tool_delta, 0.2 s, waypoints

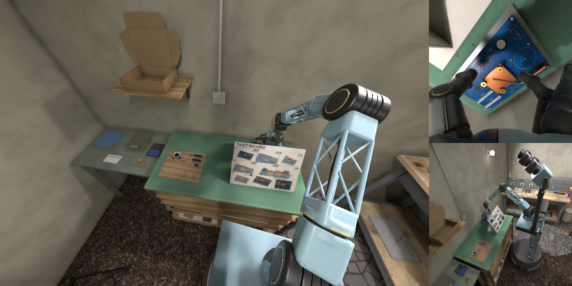R 428 842 712, -2 100 1, -55 -2 84, 89, tips 0 -63 176, 30 124 157, 0 49 178, -30 125 157. Base. Head 15 48. Camera 1741, 0 74 67, 100 0 0

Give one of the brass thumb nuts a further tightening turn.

R501499501499499523480t500510500i500500500m500488487r500500500 B500500501
